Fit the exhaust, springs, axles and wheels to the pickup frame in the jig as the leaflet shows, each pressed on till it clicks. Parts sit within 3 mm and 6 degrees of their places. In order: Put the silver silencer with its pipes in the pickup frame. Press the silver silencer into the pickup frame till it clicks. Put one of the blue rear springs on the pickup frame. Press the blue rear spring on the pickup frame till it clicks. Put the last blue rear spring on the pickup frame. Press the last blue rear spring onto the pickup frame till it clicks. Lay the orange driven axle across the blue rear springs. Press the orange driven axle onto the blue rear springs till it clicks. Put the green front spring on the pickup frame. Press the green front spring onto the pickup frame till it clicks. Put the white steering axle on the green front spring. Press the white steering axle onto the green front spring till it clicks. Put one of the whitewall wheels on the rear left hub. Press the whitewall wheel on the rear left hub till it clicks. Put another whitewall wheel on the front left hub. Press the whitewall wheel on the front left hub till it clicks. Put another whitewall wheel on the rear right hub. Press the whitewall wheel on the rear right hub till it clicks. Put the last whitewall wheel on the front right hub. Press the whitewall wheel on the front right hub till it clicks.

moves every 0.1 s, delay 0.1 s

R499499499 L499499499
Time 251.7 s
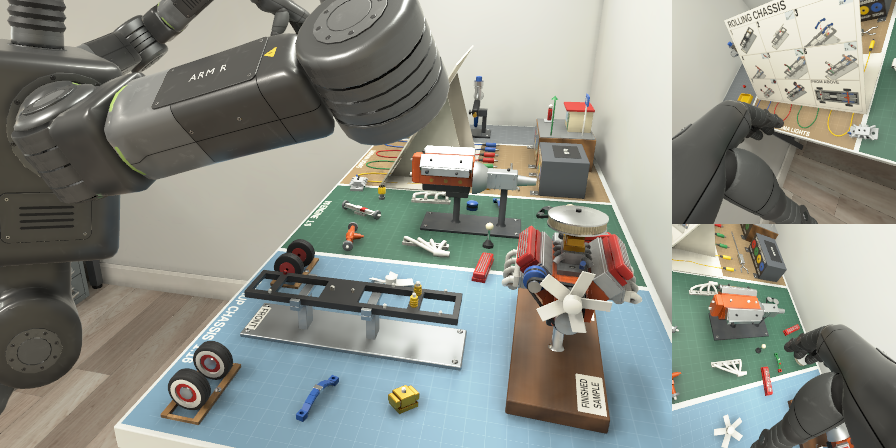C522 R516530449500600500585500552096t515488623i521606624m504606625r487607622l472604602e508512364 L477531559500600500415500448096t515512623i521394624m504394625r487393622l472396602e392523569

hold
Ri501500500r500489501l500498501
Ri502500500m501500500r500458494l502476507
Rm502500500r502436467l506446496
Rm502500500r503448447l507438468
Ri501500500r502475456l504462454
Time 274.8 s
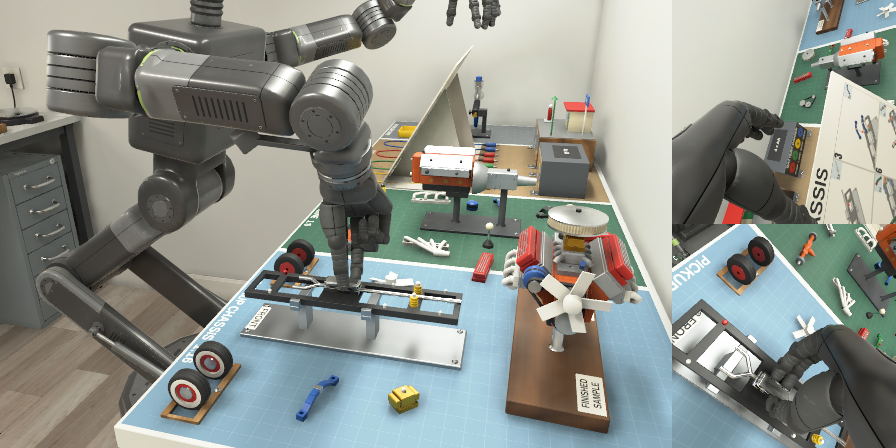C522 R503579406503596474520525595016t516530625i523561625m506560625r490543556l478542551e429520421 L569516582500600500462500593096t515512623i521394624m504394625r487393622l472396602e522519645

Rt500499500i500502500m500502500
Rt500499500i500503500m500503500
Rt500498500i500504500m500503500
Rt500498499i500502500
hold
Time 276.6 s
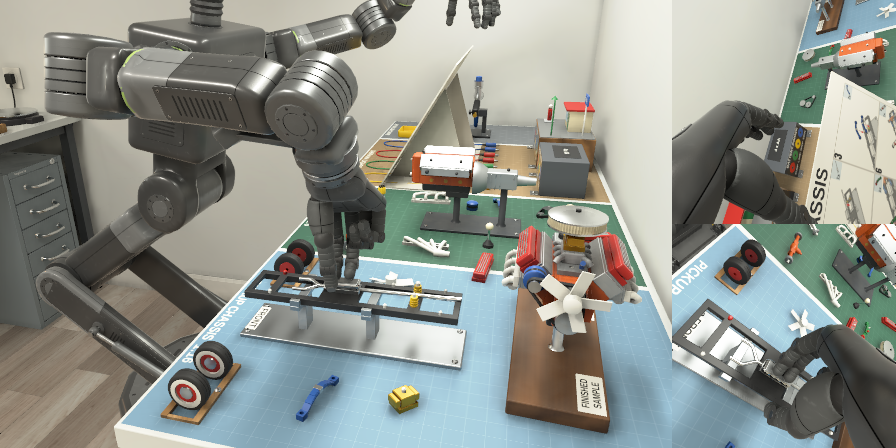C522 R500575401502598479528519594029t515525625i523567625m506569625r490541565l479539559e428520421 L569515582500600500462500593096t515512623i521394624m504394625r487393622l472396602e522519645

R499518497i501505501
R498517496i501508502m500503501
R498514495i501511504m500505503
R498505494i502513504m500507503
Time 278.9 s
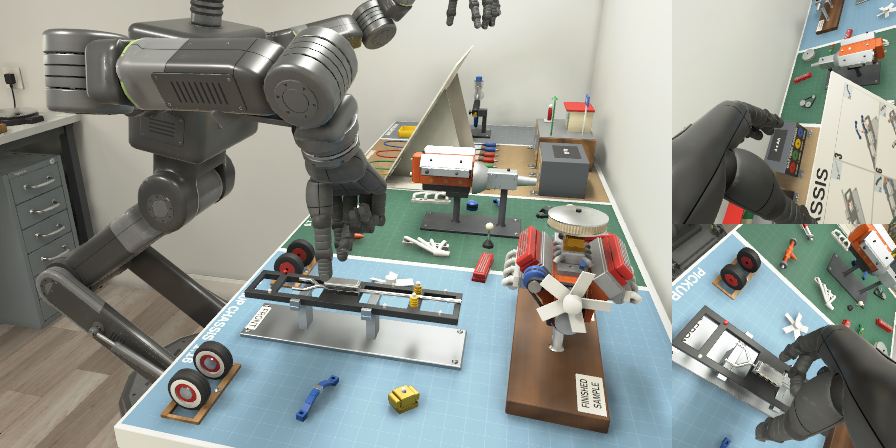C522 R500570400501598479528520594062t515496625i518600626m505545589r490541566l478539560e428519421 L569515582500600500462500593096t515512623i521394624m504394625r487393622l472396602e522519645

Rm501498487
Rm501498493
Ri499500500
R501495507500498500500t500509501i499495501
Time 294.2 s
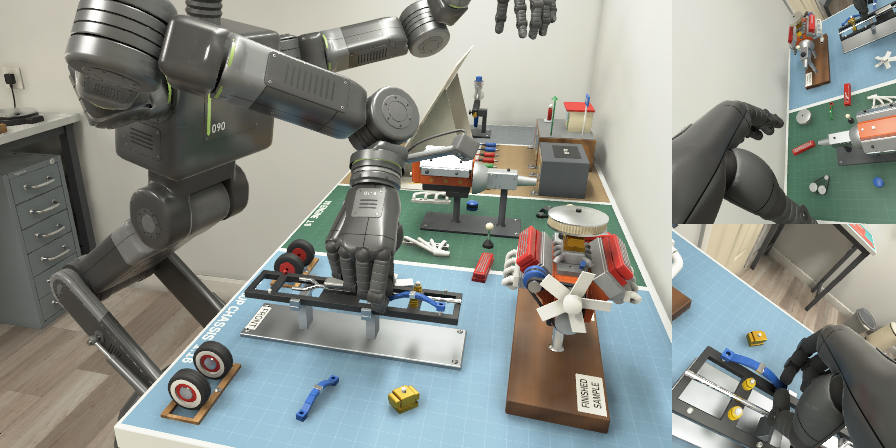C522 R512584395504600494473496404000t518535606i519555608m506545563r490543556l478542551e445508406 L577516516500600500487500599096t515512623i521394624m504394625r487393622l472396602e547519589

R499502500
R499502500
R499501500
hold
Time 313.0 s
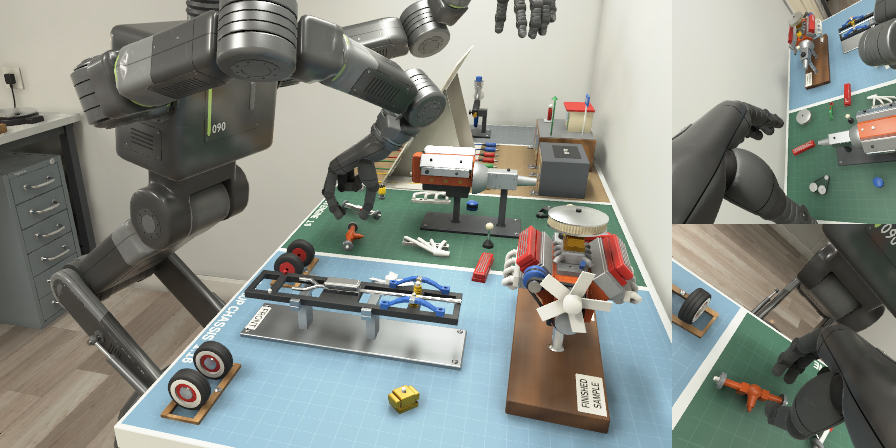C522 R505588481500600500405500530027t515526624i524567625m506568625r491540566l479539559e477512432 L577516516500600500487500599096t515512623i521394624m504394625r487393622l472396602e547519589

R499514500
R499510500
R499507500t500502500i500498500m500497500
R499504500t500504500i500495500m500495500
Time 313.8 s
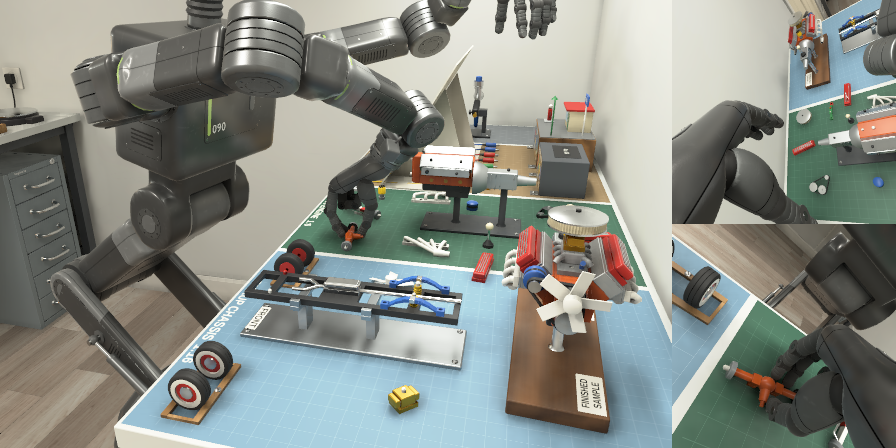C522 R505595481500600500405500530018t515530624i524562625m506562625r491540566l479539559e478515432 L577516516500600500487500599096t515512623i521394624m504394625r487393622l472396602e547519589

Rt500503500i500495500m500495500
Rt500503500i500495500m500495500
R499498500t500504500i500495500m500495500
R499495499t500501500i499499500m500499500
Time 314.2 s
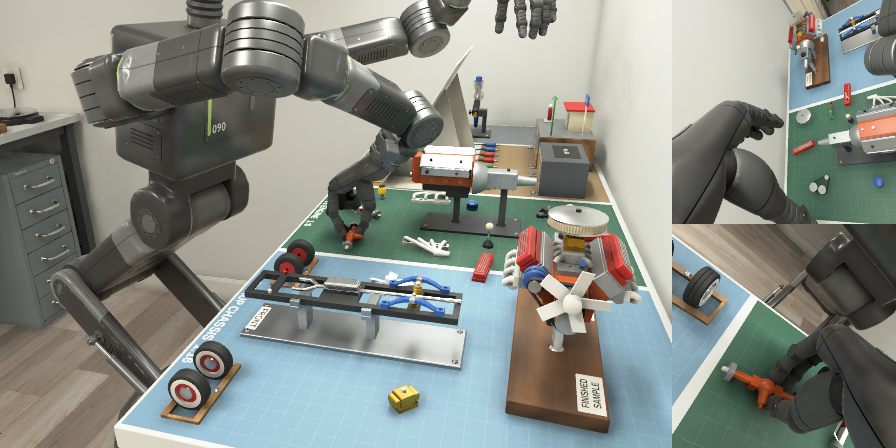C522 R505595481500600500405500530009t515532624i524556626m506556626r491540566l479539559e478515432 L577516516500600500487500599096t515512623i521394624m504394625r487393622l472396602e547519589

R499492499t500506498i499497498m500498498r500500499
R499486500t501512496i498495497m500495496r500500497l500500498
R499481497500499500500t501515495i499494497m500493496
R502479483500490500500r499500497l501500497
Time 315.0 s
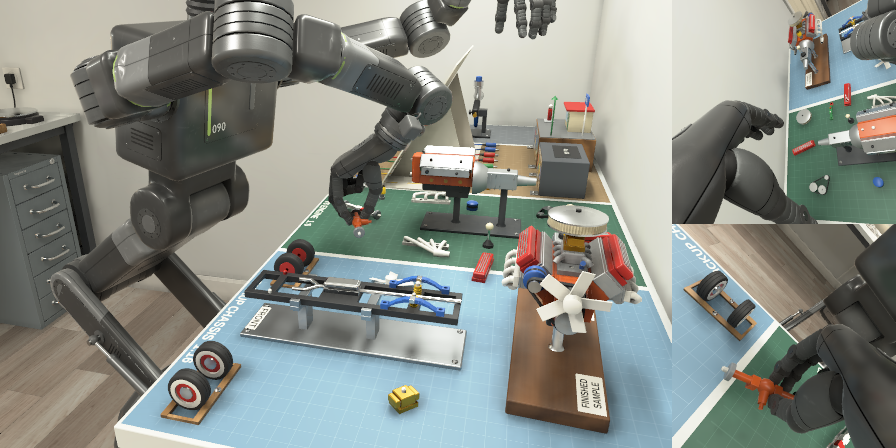C522 R508584468500600501400500497006t515534624i524555625m507555625r490540561l479539555e474508431 L577516516500600500487500599096t515512623i521394624m504394625r487393622l472396602e547519589

R506484461499460500500r500501497l500500498e492488497
R506486464499460500500
R506486465500460499500
R505488466500461499500t502513496r500501498l500501499e484484491
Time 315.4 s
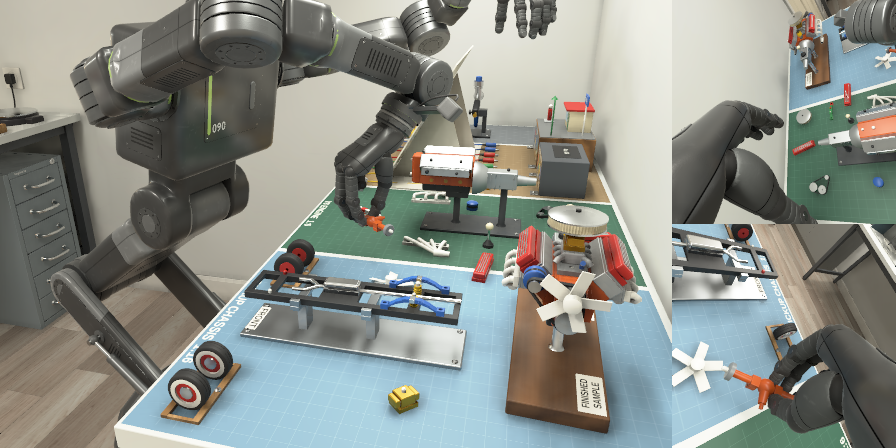C522 R511577453500600501417501444006t515534624i524555625m507555625r490541558l479540553e470504428 L577515516500600500487500599096t515512623i521394624m504394625r487393622l472396602e547519589

R505488467499461500500e481477494
R505488468499460500500e477478491
R505488468500460500500r500501499l500501499
R505489467500461500500
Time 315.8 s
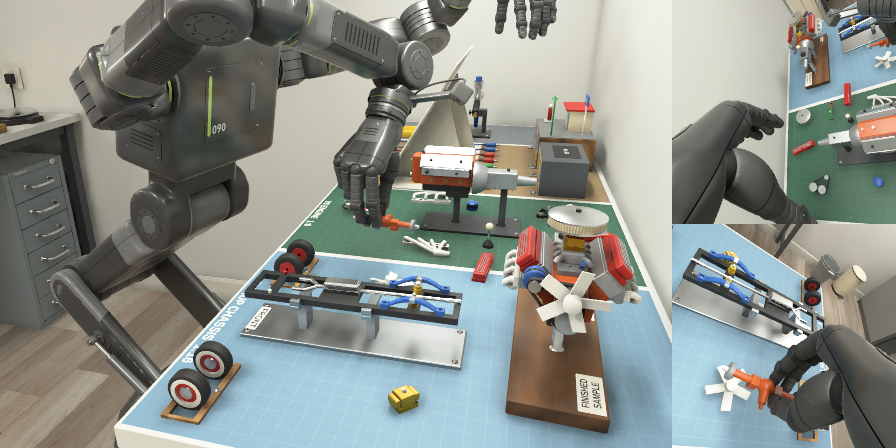C522 R514573439499600501460501408006t515534624i524556625m507555625r490542557l479541552e460496423 L577516516500600500487500599096t515512623i521394624m504394625r487393622l472396602e548519589

R504491467500461500500e467503473
R505490467500461499500
R505491466500461499500
R505491465499460500500
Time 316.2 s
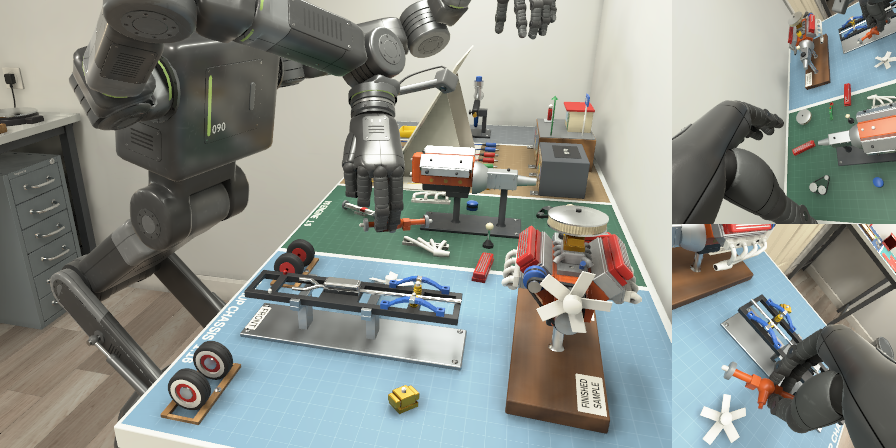C522 R517569425499600501514501401006t515534624i524556625m507555625r490542557l478541551e445497411 L577516516500600500487500599096t515512623i521394624m504394625r487393622l472396602e548519589

R505493463499460500500
R506494460500460500500
R507498458500462500500e463519482
R507504459500465499500e471520486
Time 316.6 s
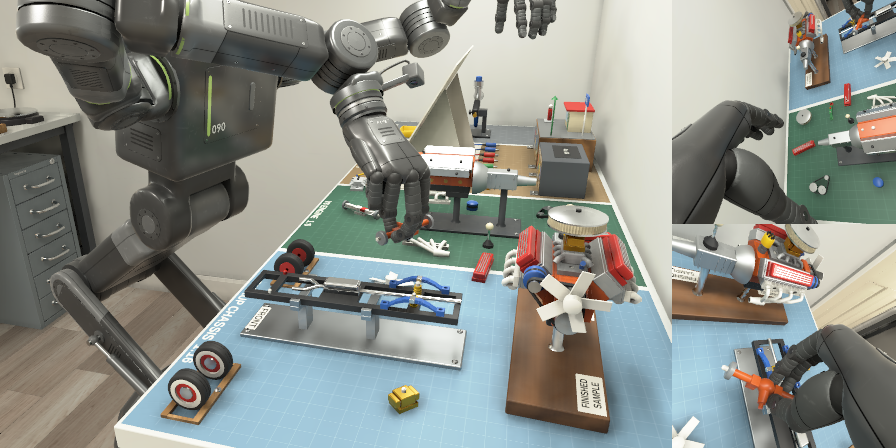C522 R520567410498600500566501425006t515534624i524556625m507555625r490542557l478541551e428503402 L577516516500600500487500599096t515512623i521394624m504394625r487393622l472396602e548519589

R506511463500469499500e481521489
R504517474500477499500e490519492
R502518486500485499500e498515495
R500512496500492500500e500507498
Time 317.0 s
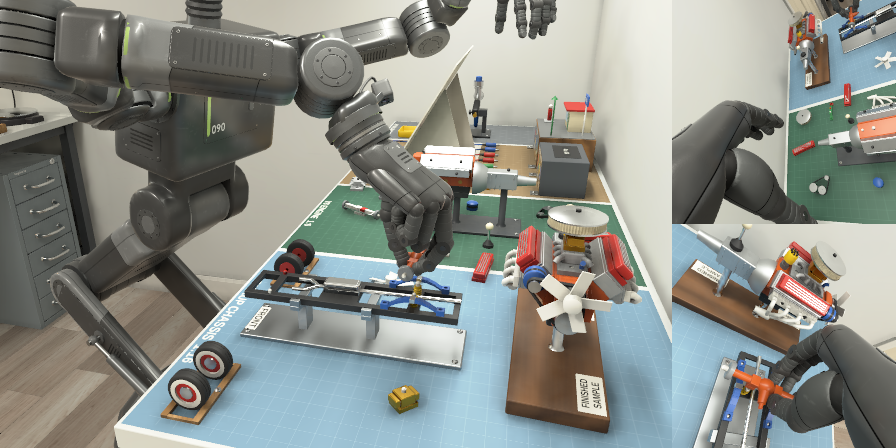C522 R522572396499600499590501455006t515534624i524556625m507555625r490542557l478541551e423511399 L577515516500600500487500599096t515512623i521394624m504394625r487393622l472396602e547519589

hold
hold
hold
hold
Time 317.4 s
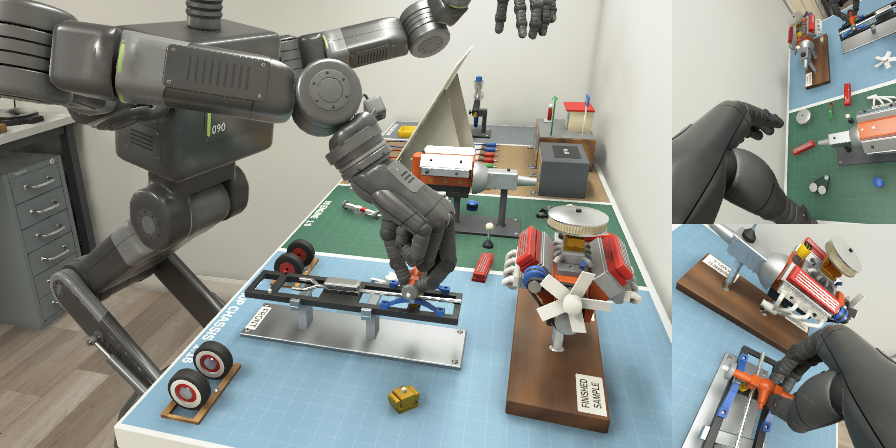C522 R522574396499600499591501459006t515534624i524556625m507555625r490542557l478541551e423511399 L577516516500600500487500599096t515512623i521394624m504394625r487393622l472396602e548519589

hold
R500499502
hold
hold
R499499501
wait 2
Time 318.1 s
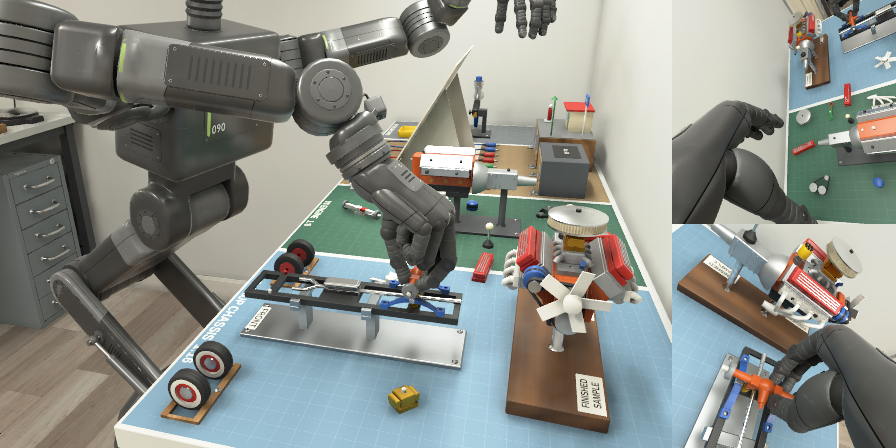C522 R522574396499600499591501459006t515534624i524556625m507555625r490542557l478541551e423511399 L577516516500600500487500599096t515512623i521394624m504394625r487393622l472396602e548519589

R499500499498499497500
R498501499497498495500
R498503500
R499503501
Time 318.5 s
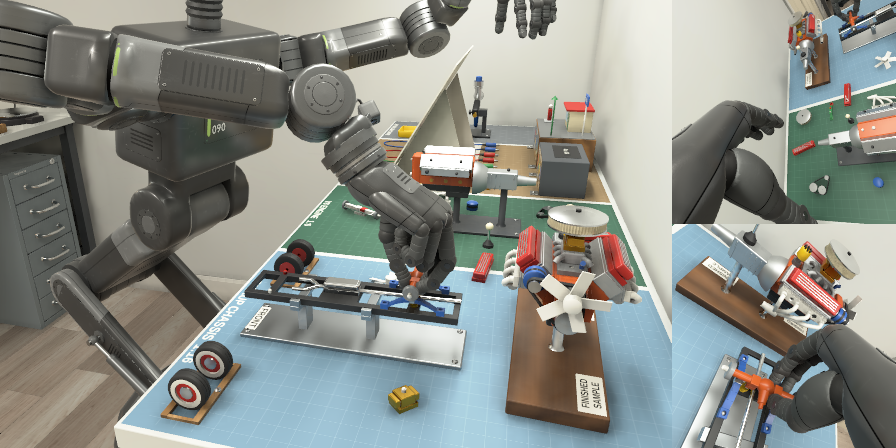C522 R522575396503600497592496461006t515534624i524556625m507555625r490542557l478541551e421512398 L577516516500600500487500599096t515512623i521394624m504394625r487393622l472396602e548519589

R499503500
R499503500
R499504501
R499504501
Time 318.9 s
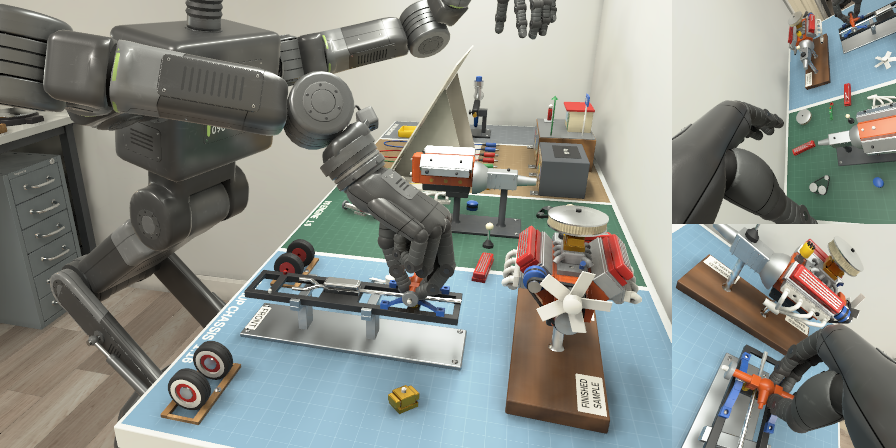C522 R522576396503600497592496461006t515534624i524555625m507555625r490542557l478541551e421513398 L577516516500600500487500599096t515512623i521394624m504394625r487393622l472396602e548519589

R499504501
R499504501500500500500
hold
Rt501513496i499495499m499494498
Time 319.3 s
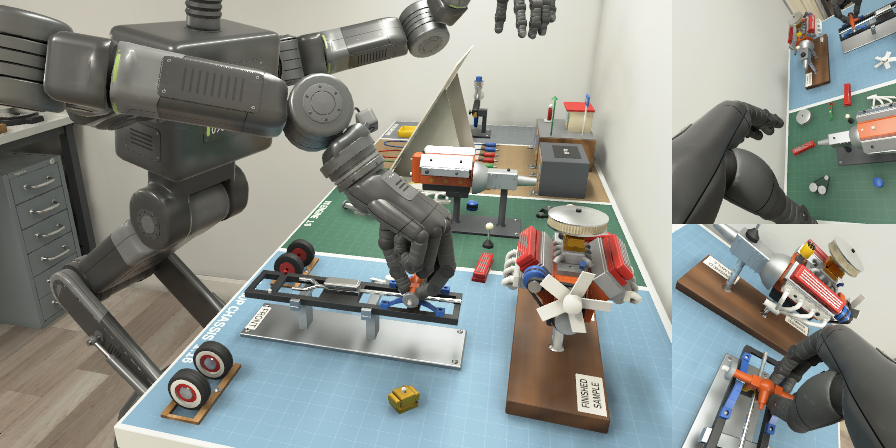C522 R523577396504600496592495461006t515534624i524555625m507554624r490542557l478541551e421513398 L577516516500600500487500599096t515512623i521394624m504394625r487393622l472396602e548519589

Rt501510497i500496499m499496499
Rt500503499i500499499m500498499
Rt500499500i500500499m501500500
Rt500499500i500501500m501502500
Rt500499500i500502500m500503500
Rt500498500i500503500m500504501
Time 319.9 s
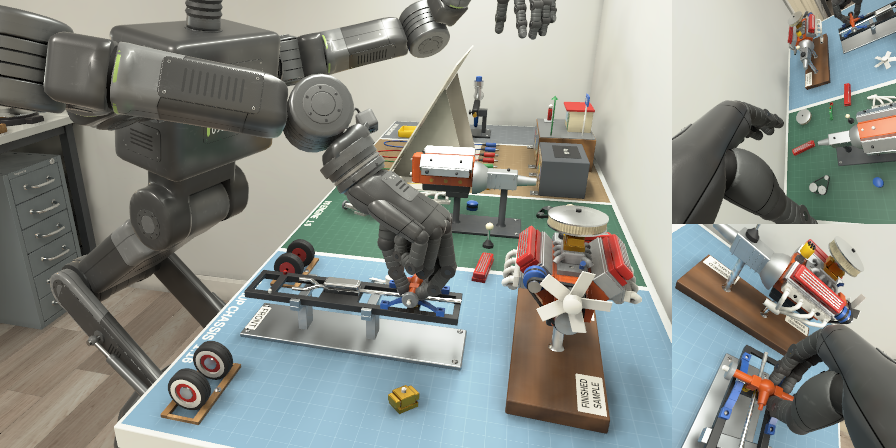C522 R523577395504600496592495461009t515531624i524556625m507555623r490542557l478541551e421513398 L577516516500600500487500599096t515512623i521394624m504394625r487393622l472396602e548519589

Ri500503500m500505502
hold
R498501501t500498499i500503500m500507502
R499497500t500496500i500507500m500515503r500499502l500499501
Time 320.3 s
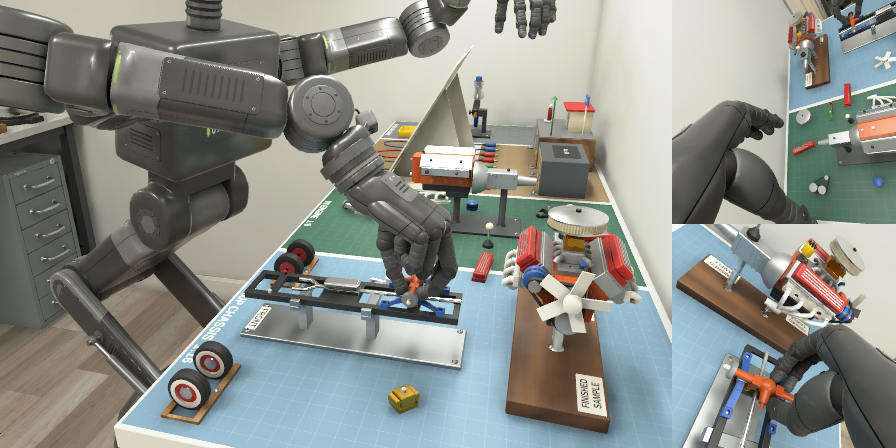C522 R522577396504600496592495461014t515529624i524560625m506556623r490542557l478541551e421513398 L577516516500600500487500599096t515512623i521394624m504394625r487393622l472396602e548519589

R499492501t500497500i500507500m500517503r500498507l501498505
R498486502m500517504l500499504
R495484506m500504501r500499504l500499503
R491488513502503502500m500496499r500500502l500500502
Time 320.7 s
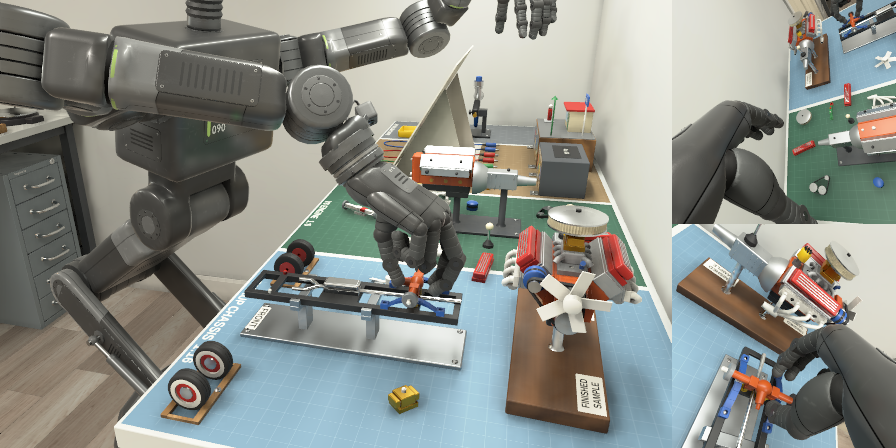C522 R522573396504600497592495461028t515527624i524566625m506573626r490540563l478540555e420512398 L577516516500600500487500599096t515512623i521394624m504394625r487393622l472396602e548519589

R488493519503506503500m500494499r500500502
R491499514503505502500i500501500
R496502506r500500502l500500502
R499504501
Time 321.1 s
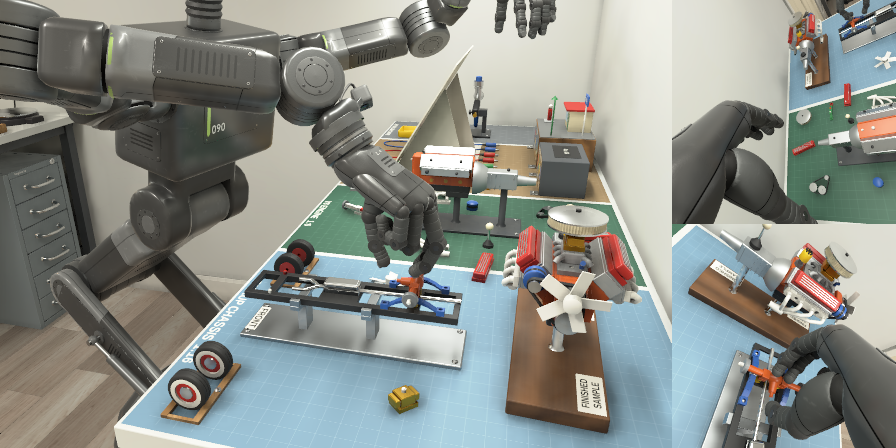C522 R518572402501600500590499456026t515526624i524567625m506568625r490540565l478540557e419511398 L577515516500600500487500599096t515512623i521394624m504394625r487393622l472396602e548519589

R500505500
R499508501l501500501
R499512501
R498516501i500501501
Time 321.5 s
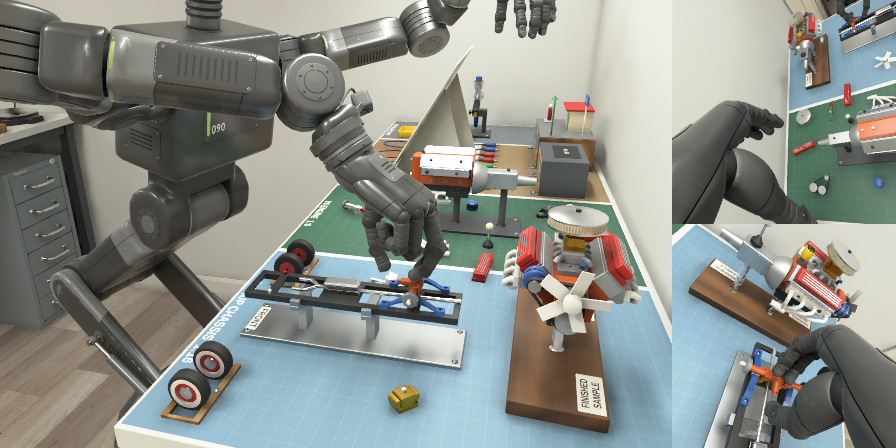C522 R519573402502600499590498456025t515526624i524566624m506566624r490540566l479539559e419512398 L577515516500600500487500599096t515512623i521394624m504394625r487393622l472396602e548519589

R498519501
R497520501501500503500m501503501
R496518501i500504502m501504502
R496509501m501505503e502497501
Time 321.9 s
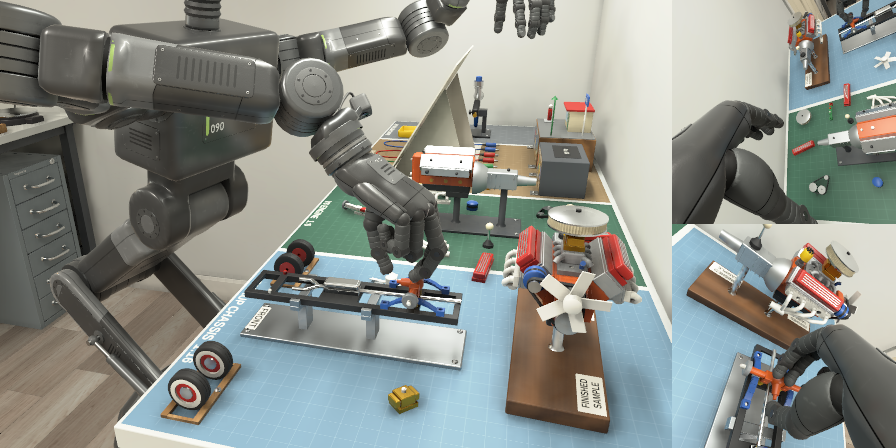C522 R519574402504600499589496455023t515526624i523564624m506564624r490540566l479539559e419512398 L577516517500600500487500599096t515512623i521394624m504394625r487393622l472396602e548519589

R496498501i501505503m500506503
R497487500i501505502
R498479500m500504502
R498480501i500499500m500500499
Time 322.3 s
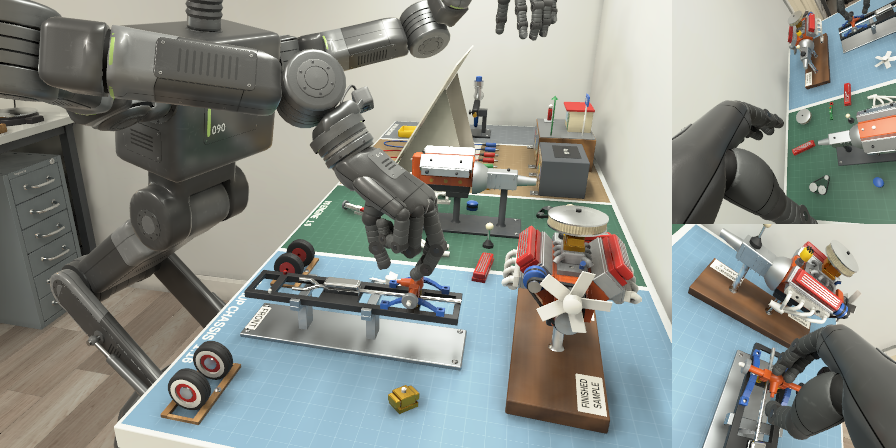C522 R519570401501600500590499456029t515526624i524570626m506570627r490540566l479539559e419510399 L577516516500600500487500599096t515512623i521394624m504394625r487393622l472396602e548519589

R498491502i500498499m500498499
hold
Ri500499499
Rm500499500
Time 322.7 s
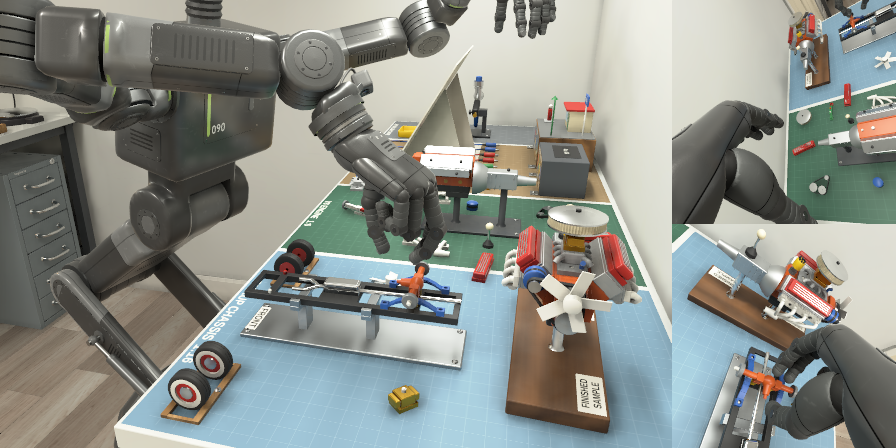C522 R518567402500600500590500456027t515526624i524568626m506568626r490540566l479539559e418509399 L577515516500600500487500599096t515512623i521394624m504394625r487393622l472396602e548519589

hold
R501492503t500499500m500499499
R505481506t501504500i500498500m500497499r500500499
R516475516500500501500t500501500r499500500
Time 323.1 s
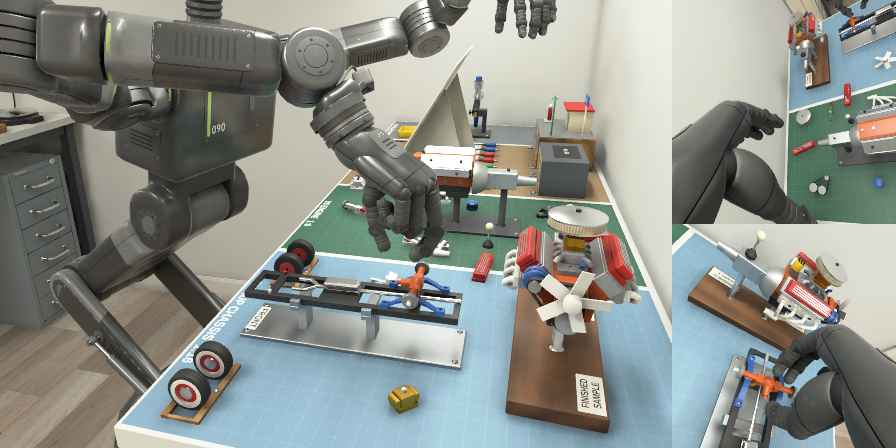C522 R519564403501600500590500456026t515527624i524567625m506567625r490540566l479539559e419507399 L577515516500600500487500599096t515512623i521394624m504394625r487393622l472396602e548519589

R530480530501499502500t500502500i500499500m500499500e536482512
R542490540t500506498i499496499m500497499r500500499l500500499e550483517
R545500543501498502500t500501500i500499500m500500501r501500500l500500501e556490520
R544509543t501505499i500497499m500498499r500500499l500500499e556497522
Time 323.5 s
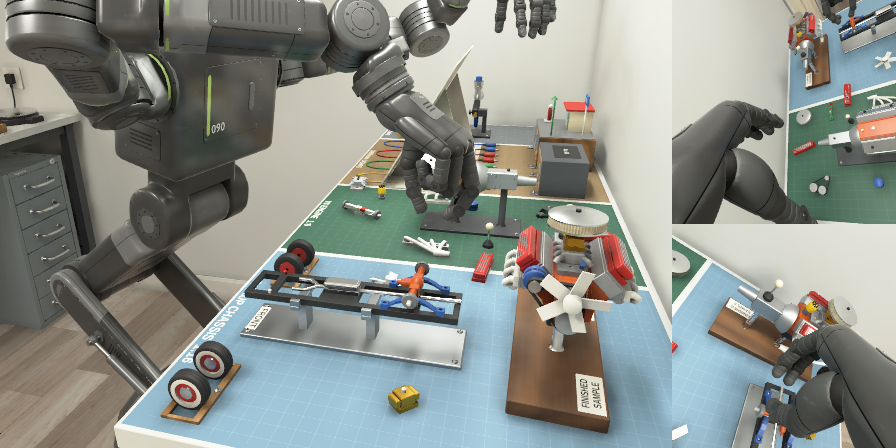C522 R535560417497600501590503457018t515531623i523564625m506564624r490540565l479539559e437501406 L577516516500600500487500599096t515512623i521394624m504394625r487393622l472396602e547519589

R543514542501499502500t501508498i500496499m500496499r500500497l500500497e553502524
R542518541501498502500t500498501i500501500m500499500r500500501l500500501e554507527
R542522541501498502500i500502501m500502501l500500501
R541524540501498501500r500500502
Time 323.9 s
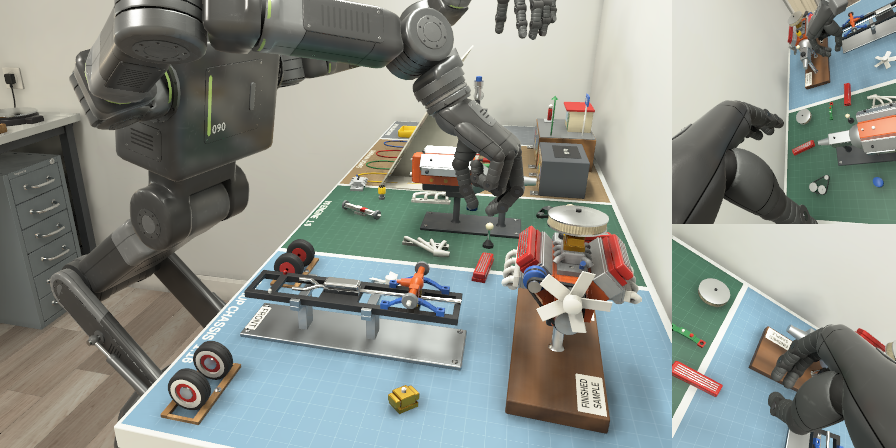C522 R553567435494600502591507459017t515532624i524564625m506563625r490540565l479539559e459503417 L577515516500600500487500599096t515512623i521394624m504394625r487393622l472396602e547519589

R539529538501499501500l500500501
R536530535500499501500
R530530529500499501500
R522527521
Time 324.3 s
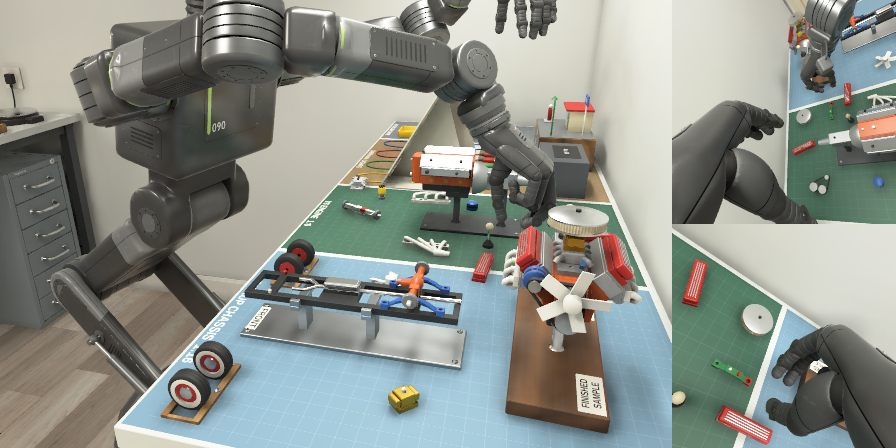C522 R568580450491600503592510461021t515529624i524565625m506565625r490540566l478539560e476513431 L577516516500600500487500599096t515512623i521394624m504394625r487393622l472396602e547519589

R513523512
R505516505
R500507501500500500500
hold
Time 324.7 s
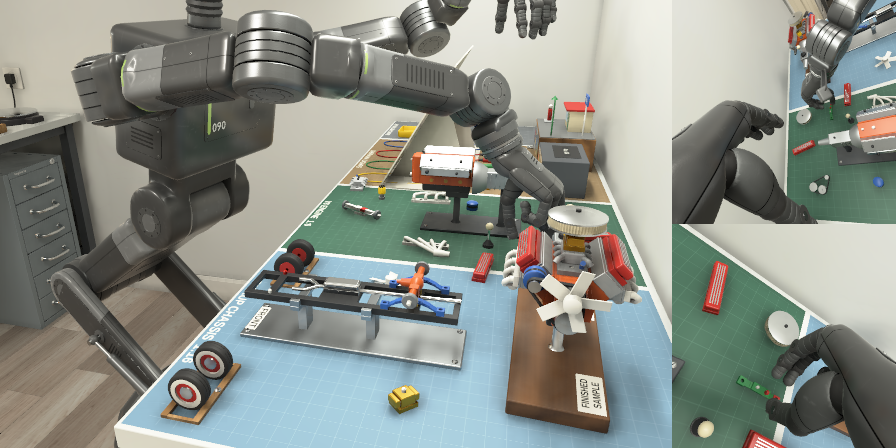C522 R572587453491600503592510461021t515529624i524565625m506565625r490540566l478539560e480518435 L577516516500600500487500599096t515512623i521394624m504394625r487393622l472396602e547519589

hold
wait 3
R498498498
hold
hold
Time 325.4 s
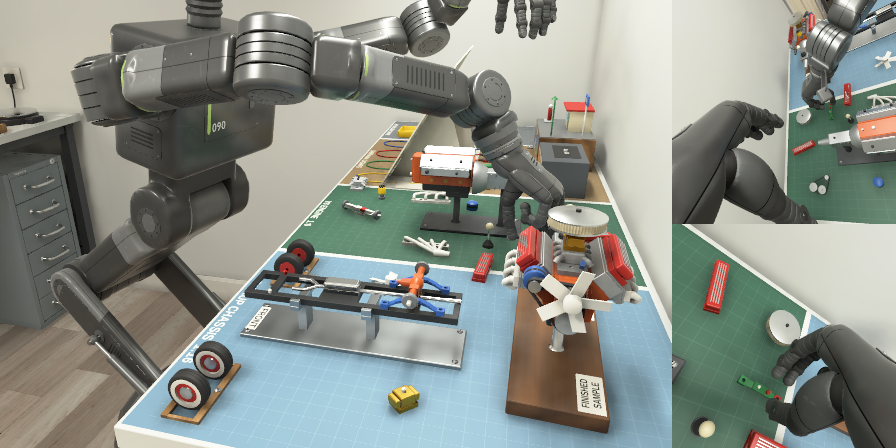C522 R571587453490599503592510461021t515529624i524565625m506565625r490540566l478539560e480518435 L577516516500600500487500599096t515512623i521394624m504394625r487393622l472396602e547519589

hold
R500502503
R501505505501499499500
R500508504
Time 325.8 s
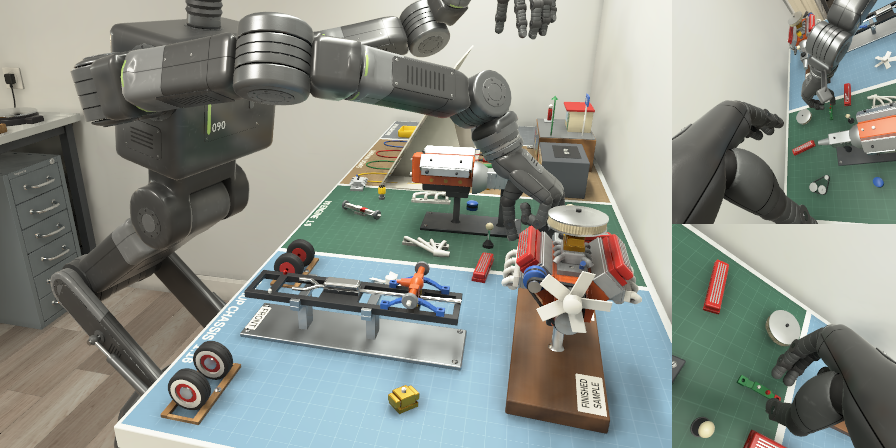C522 R572588454490599503592510461021t515529624i524565625m506565625r490540566l478539560e480518435 L577516516500600500487500599096t515512623i521394624m504394625r487393622l472396602e547519589

R499509501
R499511500
R499512500
R499510499
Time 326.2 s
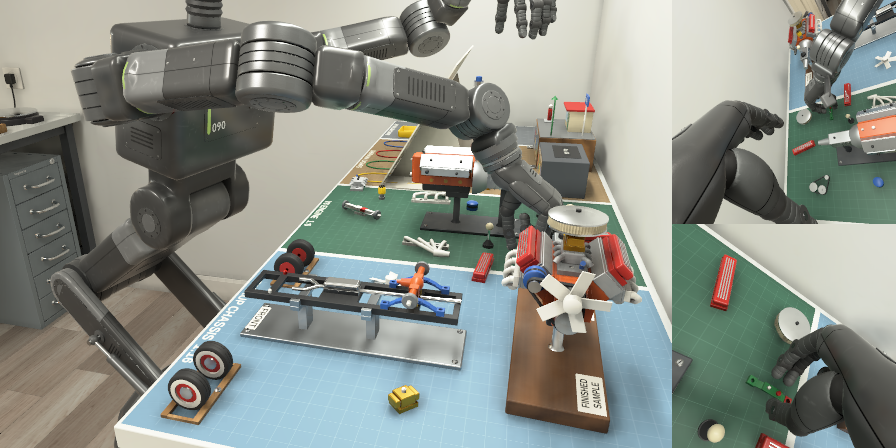C522 R572593455491600504592510462021t515529624i524565625m506565625r490540566l478539560e481522436 L577516516500600500487500599096t515512623i521394624m504394625r487393622l472396602e547519589

R498507499t500503500i500497500m500498500
R498503500t500505500i500495500m500496500
R498501500t500505500i500495500m500495500
R499500500t500505500i500495500m500495500
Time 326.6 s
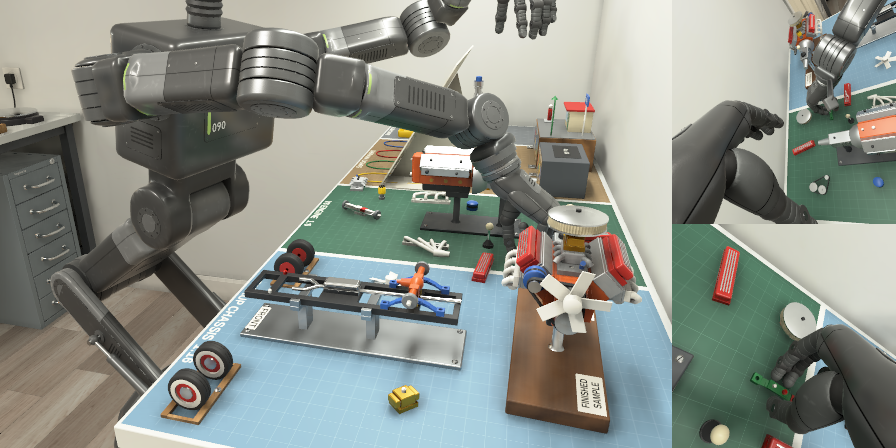C522 R572595455491600504592510462013t515533624i524560625m506561625r490540566l478539560e481523436 L577516516500600500487500599096t515512623i521394624m504394625r487393622l472396602e547519589

Rt500504500i500495500m500495500
Rt500504500i500495500m500495500
Rt500501500i500499500m500499500
Rt500505498i499498499m500499499l501500499
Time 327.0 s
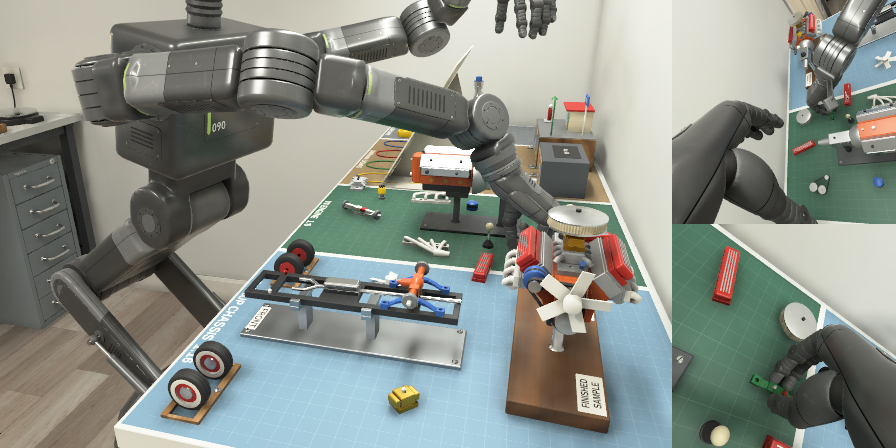C522 R572595455491600504592510462008t515534625i524557626m506557626r490540566l478539560e481523436 L577516516500600500487500599096t515512623i521394624m504394625r487393622l472396602e547519589

R498496500t501510496i499497498m500497498r500500497l501500497
R498492499t501513496i499495498m500495498
R499485499t501511497r500500497
R496480499500502500500i499494498m499495497r500500497l501500498
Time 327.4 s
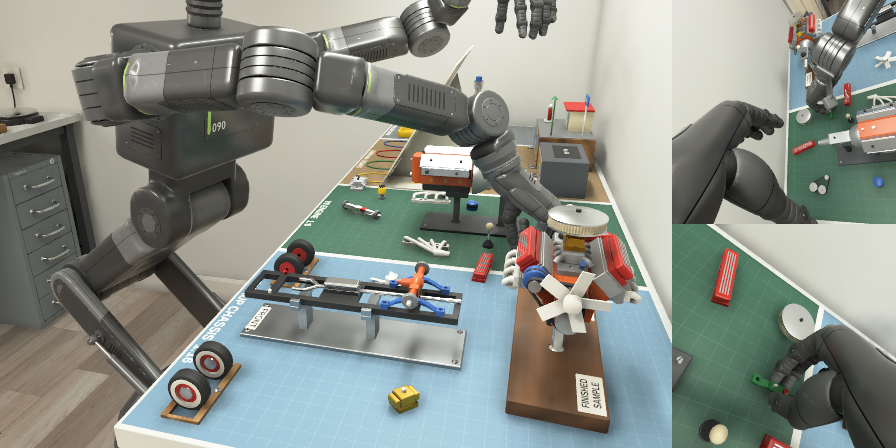C522 R572594454491600504592510462006t515537624i524557625m507558625r490540563l479539557e481522435 L577516516500600500487500599096t515512623i521394624m504394625r487393622l472396602e547519589

R486474494500510500500m499494497l501500498
R472472488500520500500r500500497l500500498e486469490
R460476482500529500500m500495498r500500497l500500498e482466488
R452482478500536500500e480476484
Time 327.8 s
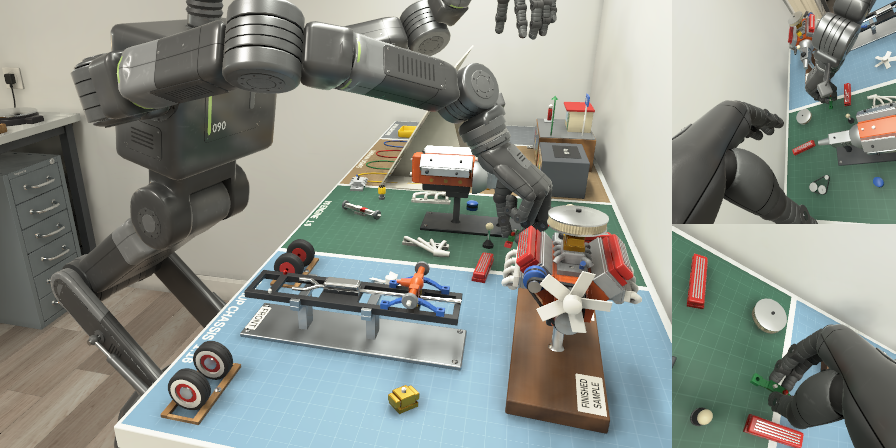C522 R563583450493600506580510440006t515537624i524557625m506557625r490540560l479539554e475510431 L577516516500600500487500599096t515512623i521394624m504394625r487393622l472396602e547519589

R451485477500540500500r500501497l500501498e482486484
R454487479500540501500
R458489481500540501500
R459491482500541501500r499501499l500501499
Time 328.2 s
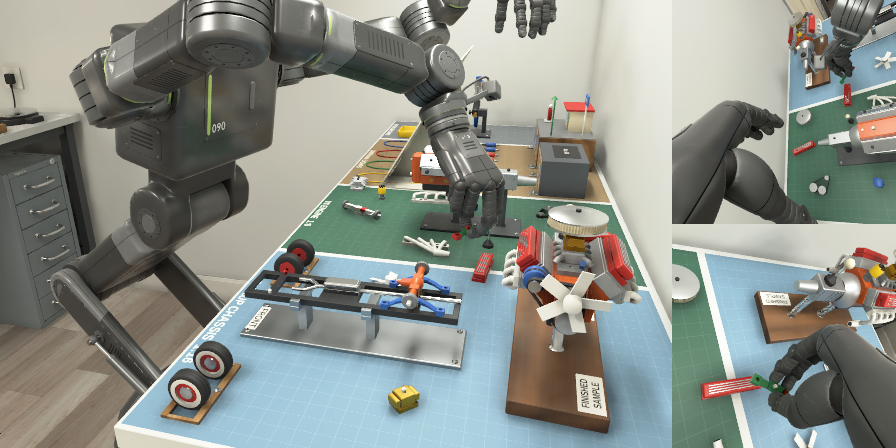C522 R544578441498600509536509407006t515537624i524557625m507558625r491541557l479540552e468504426 L577516516500600500487500599096t515512623i521394624m504394625r487393622l472396602e547519589

R460491482501541501500
R460491482501540501500
R461491483500541500500r500502499l500501499
R462492484500540501500e490490497
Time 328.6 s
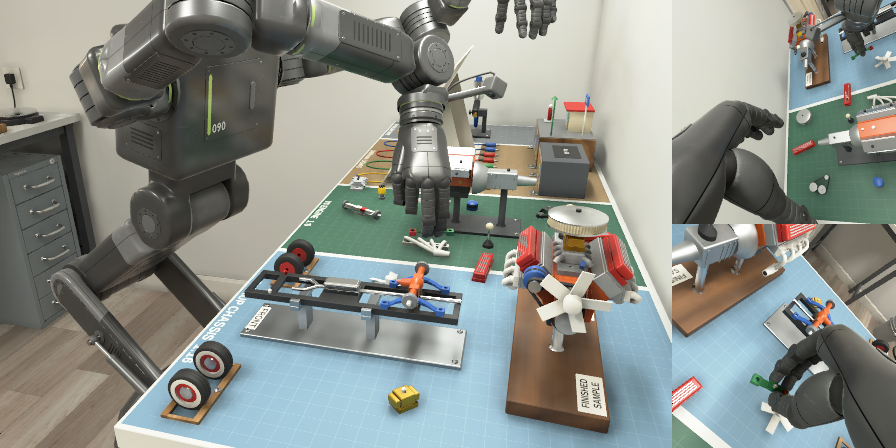C522 R529574434504599510479510403006t515537624i524557625m507558625r490542556l478541552e463501422 L577516516500600500487500599096t515512623i521394624m504394625r487393622l472396602e547519589

R462492484500540501500e489489497
R462492483500540501500e485494491
R461493483501540500500e483498487
R460493482501541500500
